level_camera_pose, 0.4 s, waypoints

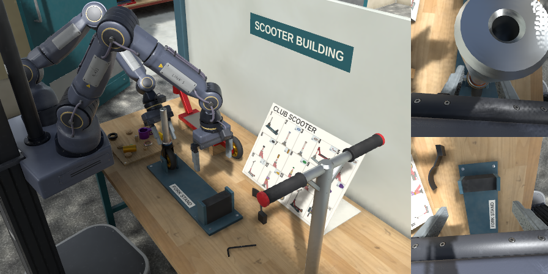R -13 760 1044, 0 100 0, -84 0 -55, 110. L -192 848 1314, 32 81 -49, -84 0 -55, 51. Base. Camera 1723, -3 54 84, 100 5 0
R497690511500600500416500445110 L452712579532581451416500445051 B500500500

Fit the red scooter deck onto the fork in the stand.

R502693546 L448698604532581451417500445051
